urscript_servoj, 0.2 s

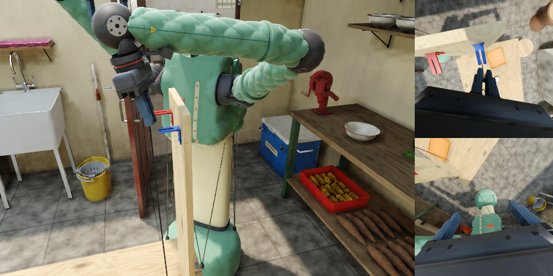R joints 155 32 -109 101 -35 99 -117, 539 -71 1597, 0 0 -100, 0 -100 0, 110. L joints -53 146 73 83 111 -112 149, 811 234 1429, -7 25 -97, 97 25 0, 7. Torso joints 723. Camera 1339 597 1706, -82 -34 -46, -39 92 0
servoj([2.6970, 0.5573, -1.9102, 1.7541, -0.6158, 1.7313, -2.0336]) # right
rq_move(0) # right
servoj([-0.9260, 2.5478, 1.2754, 1.4490, 1.9435, -1.9461, 2.6047]) # left
rq_move(238) # left
set_torso([0.723])

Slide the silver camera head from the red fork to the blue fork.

servoj([2.6969, 0.5581, -1.9105, 1.7565, -0.6162, 1.7296, -2.0328]) # right
servoj([-0.9214, 2.5471, 1.2662, 1.4474, 1.9423, -1.9407, 2.5975]) # left
rq_move(244) # left
set_torso([0.724])
